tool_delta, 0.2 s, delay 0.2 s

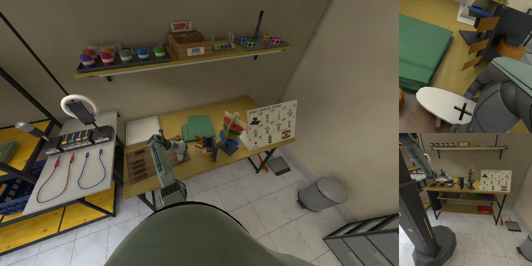R -142 827 578, -2 95 30, 100 1 3, 29, tips 19 23 148, 20 89 150, 8 53 85, -13 48 75. Base. Head -11 48. Camera 1663, 0 74 67, 100 0 0

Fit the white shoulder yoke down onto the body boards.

R511499466500500500485t503534491i505465490m500500494r500501496 B500500500
